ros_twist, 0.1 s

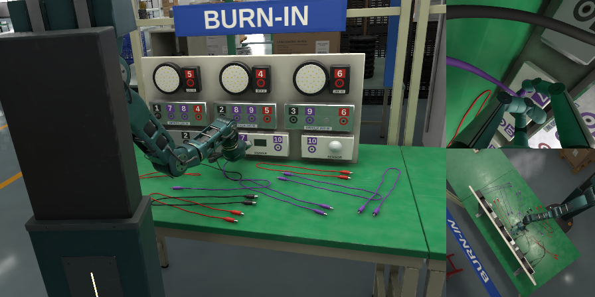R 620 -288 62, 88 -20 -43, 43 -9 90, 20, tips 0 30 106, 10 6 147, -12 7 149. Base. Camera -819 -360 676, 92 9 -39, 7 -100 -7

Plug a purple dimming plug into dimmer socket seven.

twist: {linear: {x: 0.011, y: 0.006, z: 0.007}, angular: {x: 0.00, y: 0.00, z: 0.00}}
gripper: {position: 0.017}
thumb: {thumb_x: 0.000, thumb_y: 0.000, thumb_z: 0.000}
index: {index_x: 0.000, index_y: 0.000, index_z: 0.000}
middle: {middle_x: 0.000, middle_y: 0.000, middle_z: 0.000}
cmd_vel: {linear: {x: 0.000, y: 0.000}, angular: {z: 0.00}}
